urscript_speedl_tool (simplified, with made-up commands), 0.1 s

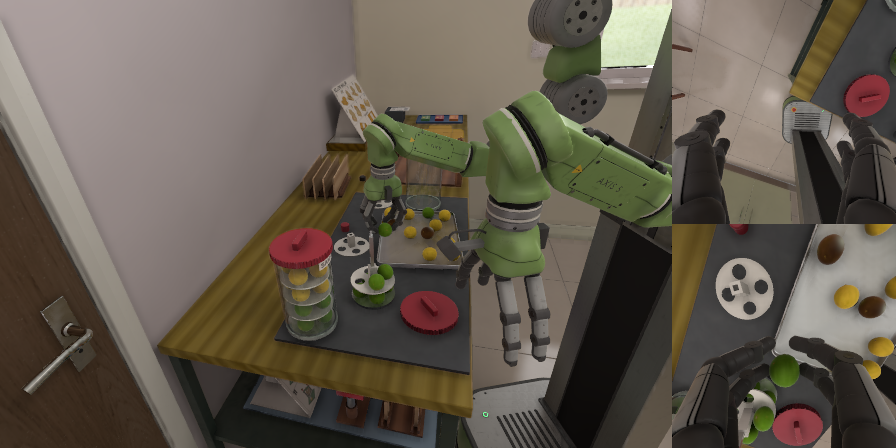R 85 512 879, -2 100 8, 98 0 21, 14, tips 18 -16 145, 18 13 144, -18 24 146, -18 -24 146. L 194 387 398, 0 100 0, -13 0 99, 126, tips 18 74 147, 18 -74 147, -18 -74 147, -18 74 147. Base. Camera 632, -4 50 87, 100 8 0

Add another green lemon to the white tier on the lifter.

right: speedl(in_tool([-0.183, -0.175, -0.040, -0.04, -0.48, 0.04]), a=5)
right: rq_move(228)
right: set_thumb([0.000, 0.000, 0.000])
right: set_index([0.000, 0.000, 0.000])
right: set_middle([0.000, 0.000, 0.000])
right: set_ring([0.000, 0.000, 0.000])
left: speedl(in_tool([0.000, 0.000, 0.000, 0.00, 0.00, 0.00]), a=5)
left: rq_move(0)
left: set_thumb([0.000, 0.000, 0.000])
left: set_index([0.000, 0.000, 0.000])
left: set_middle([0.000, 0.000, 0.000])
left: set_ring([0.000, 0.000, 0.000])
set_base([0.000, 0.000, 0.00])
